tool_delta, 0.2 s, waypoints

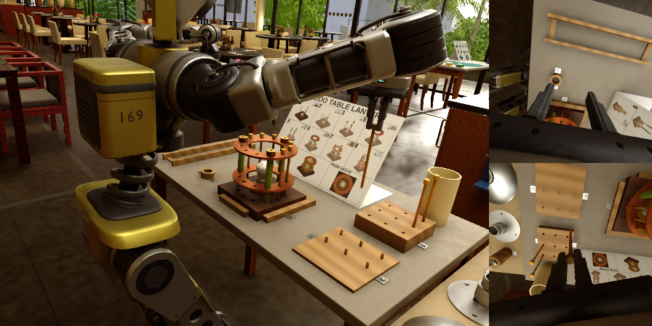R 325 238 862, 1 100 0, -85 1 52, 12. L -101 295 1238, 1 100 0, 79 -1 62, 51. Base. Camera 1297, 3 38 92, 100 -7 0

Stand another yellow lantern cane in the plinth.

R505550478499501500488 L500500500501500498500 B500500500
